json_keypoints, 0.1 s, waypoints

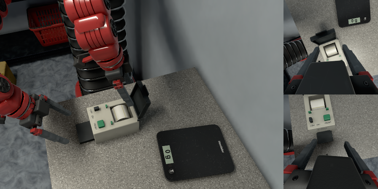R 653 -236 1023, 7 52 -85, 96 -26 -8, 80. L 646 -36 1102, 4 27 -96, 97 -26 -4, 67. Camera 1078 -157 1693, -56 21 -80, 33 94 2
{"right": {"points": [644.0, -298.9, 1124.6, 604.3, -223.4, 1026.5, 700.7, -249.1, 1018.6]}, "left": {"points": [641.4, -69.2, 1217.4, 687.6, -47.5, 1100.4, 603.6, -25.2, 1103.7]}}

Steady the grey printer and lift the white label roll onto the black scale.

{"right": {"points": [629.5, -313.2, 1053.7, 581.0, -239.9, 958.0, 680.9, -243.2, 957.0]}, "left": {"points": [632.4, -119.2, 1157.6, 676.3, -83.3, 1043.2, 589.4, -81.1, 1043.6]}}
